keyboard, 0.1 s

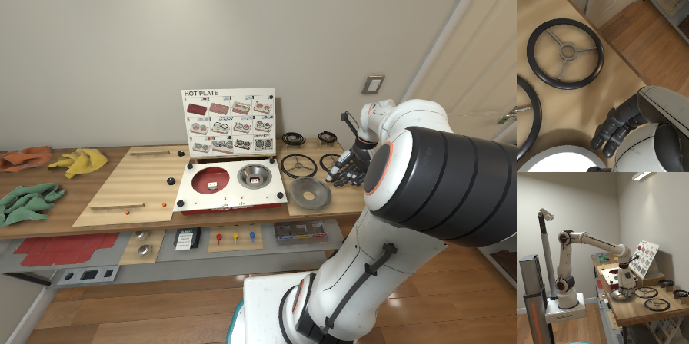R 313 532 485, -55 82 -14, 80 57 20, 22, tips 21 45 177, 34 88 178, 9 89 178, -14 57 94, -31 56 85. Base. Head -5 45. Camera 622, 0 71 71, 100 0 0

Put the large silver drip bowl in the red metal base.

> a1 f11 x1
